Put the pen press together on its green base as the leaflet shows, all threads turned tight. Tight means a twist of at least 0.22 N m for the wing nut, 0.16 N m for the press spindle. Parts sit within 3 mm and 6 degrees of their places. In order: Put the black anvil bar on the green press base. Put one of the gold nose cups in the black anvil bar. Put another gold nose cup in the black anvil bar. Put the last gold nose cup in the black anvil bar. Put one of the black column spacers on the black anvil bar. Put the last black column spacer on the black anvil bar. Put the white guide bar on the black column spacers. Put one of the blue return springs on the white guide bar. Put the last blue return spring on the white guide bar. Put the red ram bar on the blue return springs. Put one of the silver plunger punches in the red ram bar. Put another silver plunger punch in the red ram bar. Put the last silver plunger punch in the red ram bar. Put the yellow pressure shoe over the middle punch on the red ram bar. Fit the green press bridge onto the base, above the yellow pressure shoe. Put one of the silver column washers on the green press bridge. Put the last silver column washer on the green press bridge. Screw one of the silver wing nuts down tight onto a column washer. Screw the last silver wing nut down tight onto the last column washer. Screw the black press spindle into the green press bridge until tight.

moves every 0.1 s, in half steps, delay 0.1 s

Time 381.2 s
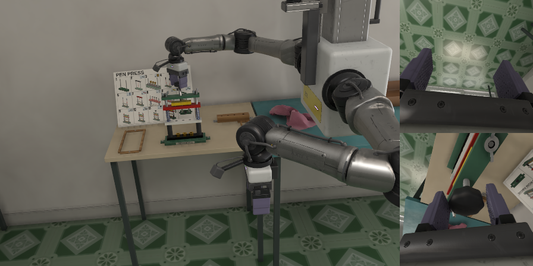C527 R466647661500600500428500570056e544608683 L524649440500600500498500600094e592607394

R500500500500390500500e499494501
R500500500500386500500
R500500500500384500500
R500500500500384500500
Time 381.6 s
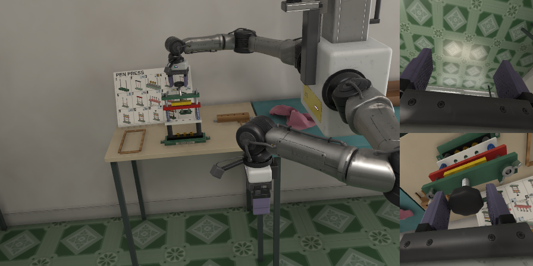C527 R466647661500600500400500505056e544608683 L524649440500600500498500600094e592607394

R500500500500384500500
R500502500500384500500
R500502500500386500500
R500500500500386500500e499494501
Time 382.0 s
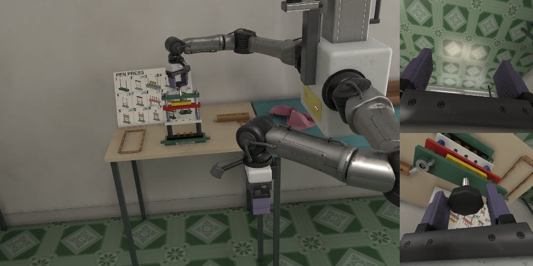C527 R466647661500600500430500429056e544608683 L524649440500600500498500600094e592607394

R500498500500384500500
R500498500500384500500
R500500500500384500500
R500500500500386500500
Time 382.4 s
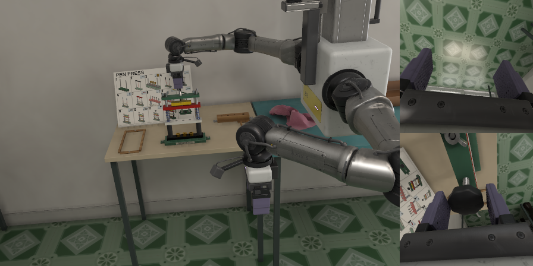C527 R466647661500600500518500402056e544608683 L524649440500600500498500600094e592607394

R500500500500386500500
R500500500500384500500
R500502500500384500500e500494500 Le500502500
R500500500500384500500
